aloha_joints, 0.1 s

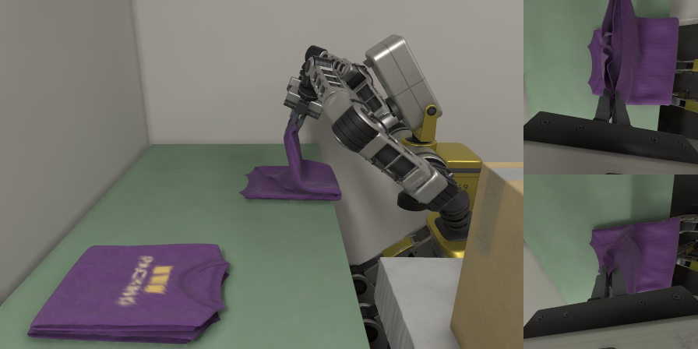R joints 145 44 -104 99 -61 93 -40, 415 -180 1018, 34 8 -94, -94 -7 -34, 6. L joints 129 19 -84 88 -66 88 -27, 413 -14 1017, 31 -26 -91, -92 17 -36, 6. Torso joints 175. Base. Camera 399 1213 1371, 9 -92 -38, -100 -9 -2
[2.249, 0.333, -1.471, 1.545, -1.160, 1.537, -0.475, 0.05, 2.523, 0.766, -1.817, 1.726, -1.068, 1.624, -0.705, 0.06, 0.175, 0.000, 0.000, 0.000]

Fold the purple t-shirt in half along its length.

[2.207, 0.335, -1.485, 1.531, -1.174, 1.517, -0.496, 0.06, 2.480, 0.763, -1.830, 1.712, -1.089, 1.603, -0.723, 0.06, 0.175, 0.000, 0.000, 0.000]
